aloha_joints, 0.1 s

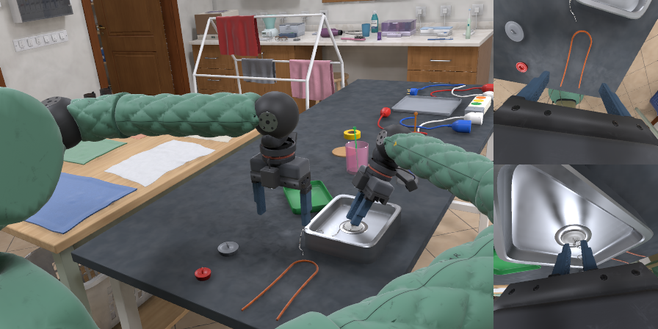R joints 93 40 -97 78 -58 83 -88, 879 -199 46, -27 42 -87, -84 -55 0, 20. L joints 102 20 -89 108 102 -92 78, 644 -109 174, 0 0 -100, -19 -98 0, 95. Torso joints 531. Camera -144 -438 646, 82 42 -39, 41 -91 -10
[1.776, 0.345, -1.548, 1.882, 1.772, -1.600, 1.354, 0.86, 1.615, 0.695, -1.688, 1.363, -1.005, 1.451, -1.540, 0.18, 0.531]

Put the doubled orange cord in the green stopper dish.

[1.775, 0.344, -1.549, 1.879, 1.772, -1.599, 1.352, 0.86, 1.616, 0.693, -1.686, 1.358, -1.002, 1.457, -1.541, 0.18, 0.531]
